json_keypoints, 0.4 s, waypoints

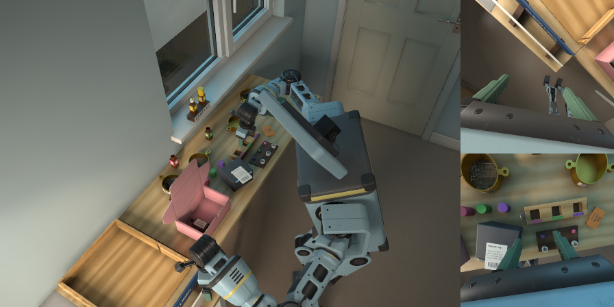R 374 -362 1014, 11 -16 -98, -41 -91 10, 62. L 459 384 1114, 0 0 -100, 0 -100 0, 110. Base. Camera 291 927 2362, 8 -66 -75, -100 -6 -6
{"right": {"points": [361.0, -342.3, 1131.5, 390.8, -324.4, 1009.5, 357.2, -399.0, 1018.1]}, "left": {"points": [458.8, 384.2, 1234.3, 458.9, 319.0, 1114.4, 459.0, 449.0, 1114.2]}, "base": [0.0, 0.0, 0.000]}

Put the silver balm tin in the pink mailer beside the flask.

{"right": {"points": [278.3, -468.7, 1138.1, 305.9, -449.7, 1015.8, 272.0, -524.3, 1024.2]}, "left": {"points": [458.8, 384.1, 1234.3, 458.8, 319.0, 1114.4, 459.0, 449.0, 1114.3]}, "base": [-0.1, -0.1, 0.000]}
